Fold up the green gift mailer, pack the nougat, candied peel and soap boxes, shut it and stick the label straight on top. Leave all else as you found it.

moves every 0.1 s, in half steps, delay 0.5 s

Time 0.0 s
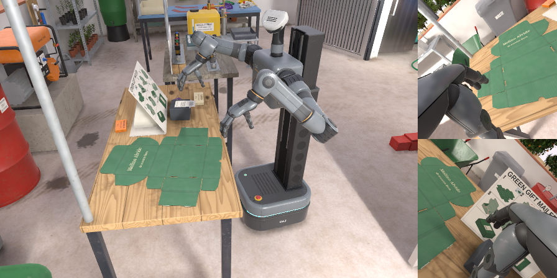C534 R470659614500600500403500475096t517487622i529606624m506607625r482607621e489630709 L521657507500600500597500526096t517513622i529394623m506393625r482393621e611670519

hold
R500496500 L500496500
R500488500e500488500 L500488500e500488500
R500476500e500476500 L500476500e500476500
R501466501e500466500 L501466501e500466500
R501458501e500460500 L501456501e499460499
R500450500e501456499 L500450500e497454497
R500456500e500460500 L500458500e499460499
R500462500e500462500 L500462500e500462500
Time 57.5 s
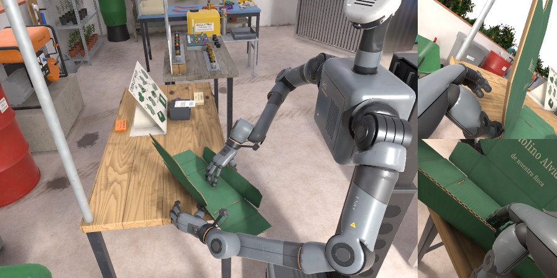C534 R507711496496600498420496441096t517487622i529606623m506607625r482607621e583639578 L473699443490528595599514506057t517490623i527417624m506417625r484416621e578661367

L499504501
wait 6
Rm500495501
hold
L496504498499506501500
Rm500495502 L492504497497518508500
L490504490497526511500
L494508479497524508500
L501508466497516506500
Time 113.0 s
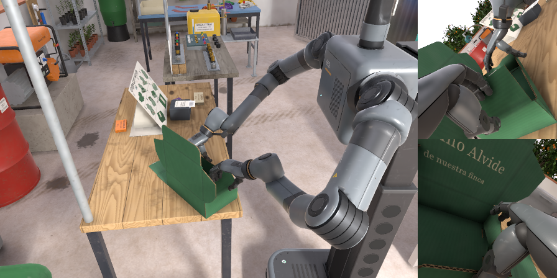C534 R475699503489597480407483466096t516469611i531623612m506624613r480624610e573627569 L506684457465593511572534440041t517482623i526424625m506424625r485424621e557616354

Rt501501501
L496506504499502499500
Rm500500501 L488516514495508494500
L484526518490514490500e465486521
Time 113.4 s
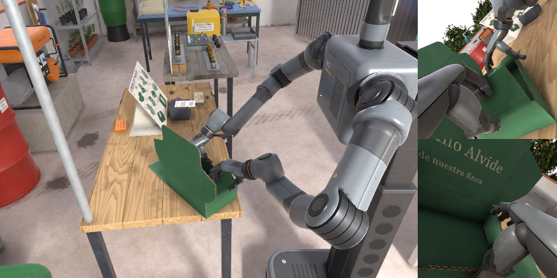C534 R475699503489597479407482469096t517469612i531623612m506624613r480624610e574629568 L506684457465593511572534440041t517482623i526424625m506424625r485424621e557616354

L484528515488518484500
Rt501500500 L487530509485516481500
Rm500499500 L491534502484514482500i500499500
L496536498485510487500
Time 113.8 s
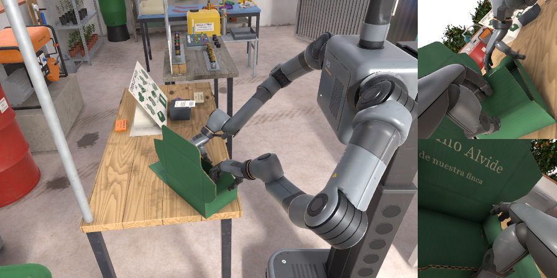C534 R475699503489597479407482469096t517470612i531623612m506624613r480624610e574629568 L505685458467594511571532437042t517482623i526424625m506424625r485424621e555616355

Rt500499500 L499538499489506491500i500501500
L499536499493504493500
L500536500496502496500i500502500
L500528500
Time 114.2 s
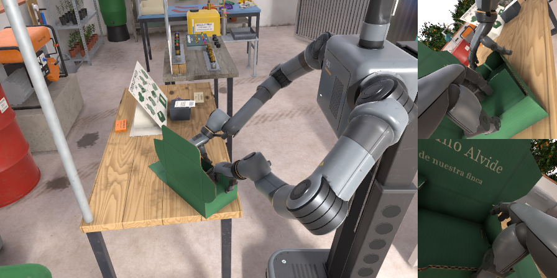C534 R475699503489597479407482469096t517470612i531623612m506625614r480624610e574629568 L503691460478597505567519428042t517482623i526423625m506424625r485424621e548612359

Rt499500500 L501516499
Rm500498501
Li500501500
hold
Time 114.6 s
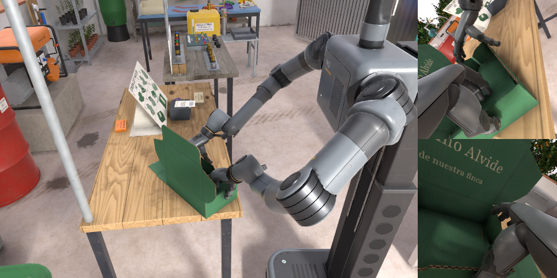C534 R475699503489597479407482469096t517469612i531623612m506625613r480624610e574629568 L503699460485599499564509424042t517482623i526423625m506424624r485424621e544612364

L500504497499500499500t500496500i500500501m500505500r500505500
L500506497500500497500i500499500
L502508496499500496500t500496500i500500499m500500499r500505500
L503508494499500496500t500497501i500500499m500499500r500505500
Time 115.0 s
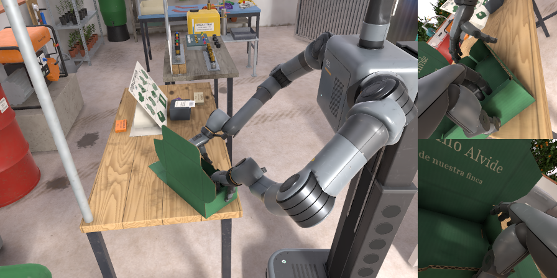C534 R475699503488597479407482469096t517469612i531623612m506625613r480624610e574629568 L503701460485599499564509424042t517482623i526424625m506424625r485424621e544613365

L502508496500500494500t500497500r500505500
L503508494500500494500t500496500i500499501r500500499
L503508494500500494500t500495500r500499500
L503508494500500494500
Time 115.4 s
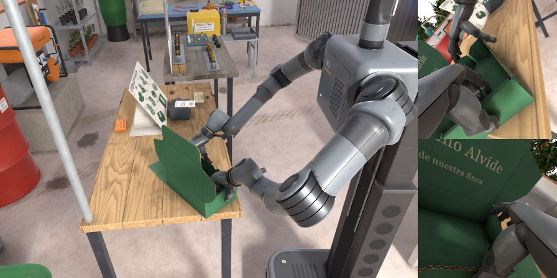C534 R475699503488597479407482469096t517469612i531623612m506624614r480624610e574629568 L503702460487599499564508424037t517479623i526423625m506426624r485429621e544613365

L502508496500500494500t500496500
L502508496500498494500t500496500
L502508496t500496500
Rm500498500 Lt500496500
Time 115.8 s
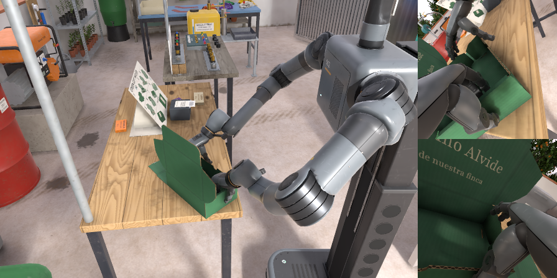C534 R475699503488597479407482469096t517469612i531623612m506624613r480624610e574629568 L504703459490600499564506423034t517474624i526422625m506425625r485430621e544613365

Lt500496498i500504499m500502499
Lt501484494i499511498m500506498r500503499
Rm500498501 Lt503473489i499517497m500509498r500505499
L499504501t504472488i499516497m500509498r500505499
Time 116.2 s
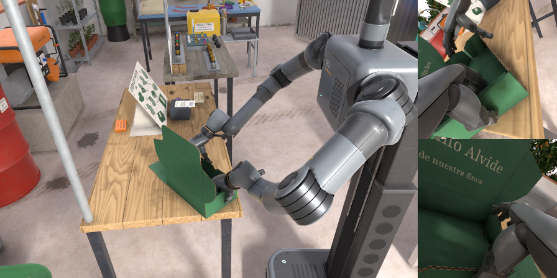C534 R475699503488597479407482469096t517469612i531623612m506624613r480624610e574629568 L504704458493600499565504424030t517470624i526422625m506425625r485429621e543612365

L499506501t504473488i499515496m500508498r500505499e496498504
Rm500499501 L500508500i499515496m500508498r500505499
hold
L500508500
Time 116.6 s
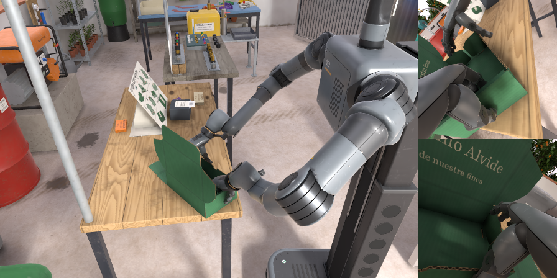C534 R475699503489597479407482469096t517469612i531623612m506624613r480624610e574629568 L504705458494600499565503424021t517465622i526427624m506427624r485429621e543612365

R499502499
hold
hold
Rm500500501
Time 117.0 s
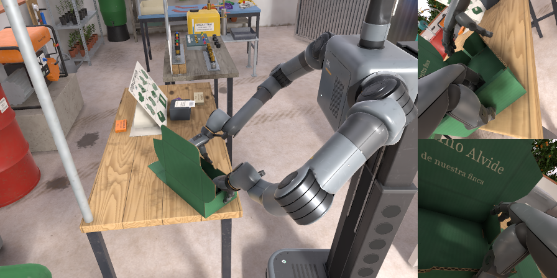C534 R475699503488597479407482469096t516469612i531623612m506623614r480624610e574629568 L504705458493600500565504424018t517464622i526429624m506429624r485431621e543612365

hold
L500504500
L500500500
Rm500499500 L500498500
L500496500
hold
Rm500499500
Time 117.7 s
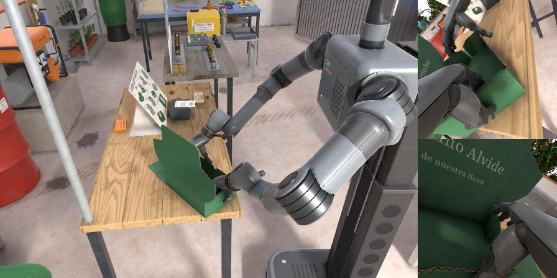C534 R475699503488597479407482469096t516469612i531623612m506624614r480624610e574629568 L504705458493600500565504424018t517464622i526429624m506429624r485431621e543612365

Rt501501500
Lt504474488i499515496m500508498r500505499
Rt501501500
hold
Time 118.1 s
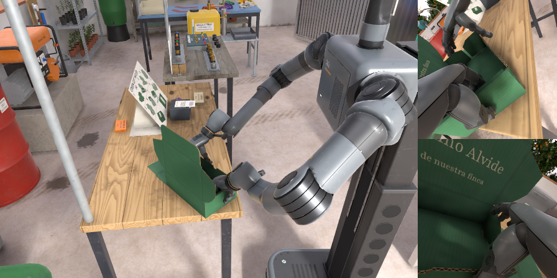C534 R475699503488597479407482469096t516469612i531623612m506624614r480624610e574629568 L504705458493600499565504424017t517463622i526429624m506429624r485431621e543612365

hold
hold
Lt504474488i499514496m500508498r500504499
hold
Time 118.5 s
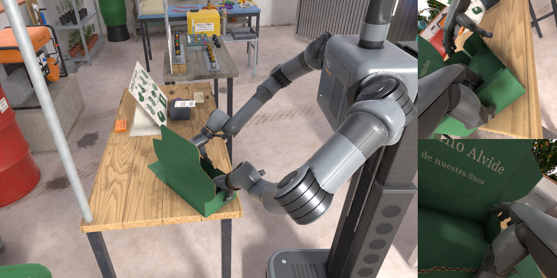C534 R475699503489597479407482469096t517469612i531623612m506624613r480624610e574629568 L504704458493600499565504424015t517462622i526430624m506430624r486432620e543612365

hold
Lt504476489i499514496m500508498r500504499
hold
Rm500499501
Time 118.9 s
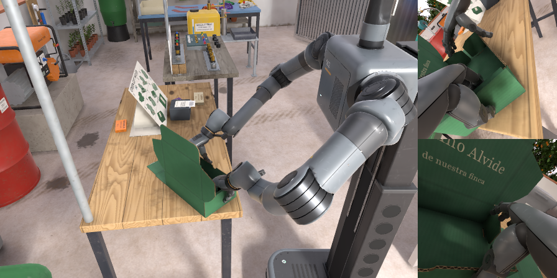C534 R475699503489597479407482469096t517469612i531623612m506624613r480624610e574629568 L504704458493600499565504424013t517461622i526432624m506432623r486433620e543612365

Lt504478490i499513496m500507498r500504500
hold
L499504501i499513496r500504499
L497506500i499514496m500508498r500505499
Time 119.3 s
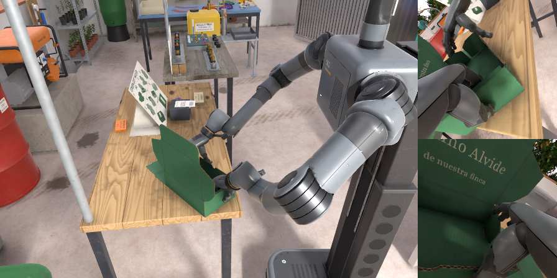C534 R475699503489597479407482469096t517470612i531623612m506624613r480624610e574629568 L504704458493600499565504424007t517458621i525434623m506434623r486435620e543612365

L499506499
Rm500498501 L500502500t504478489m500508497
hold
hold
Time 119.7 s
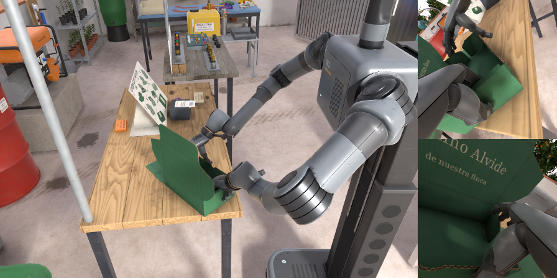C534 R475699503488597479407482469096t517470612i531623612m506625613r480624610e574629568 L504704458493600499565504424004t517455621i525435623m506435623r486436620e543612365

hold
L500506500
L500510500
L501514499
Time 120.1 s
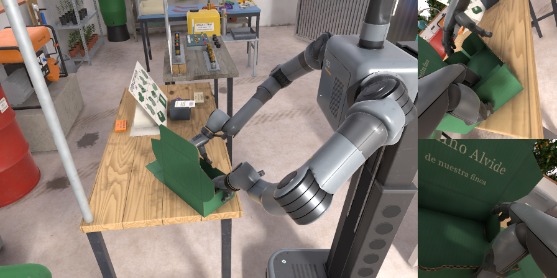C534 R475699502488597479407482469096t517470612i531623612m506624614r480624610e574629568 L504705458493600499565504424003t517456621i525436624m506436624r486437620e543612365

Rm500498500 L501518499
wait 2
Rm500501500 Lt504475487r500503499
Rm500502500
hold
